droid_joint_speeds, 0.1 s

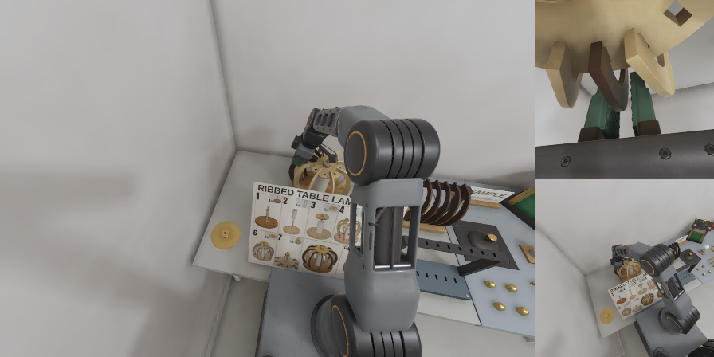R joints -12 33 92 19 50 99, 555 156 174, 5 26 -96, -99 15 -1, 15. Torso joints 476. Base. Camera 14 179 737, 61 10 -79, 17 -99 0

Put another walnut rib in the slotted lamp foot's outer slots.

[0.00, -0.12, -0.05, -0.04, 0.16, 0.07, 0.79, 0.000, 0.000, 0.000, 0.00]
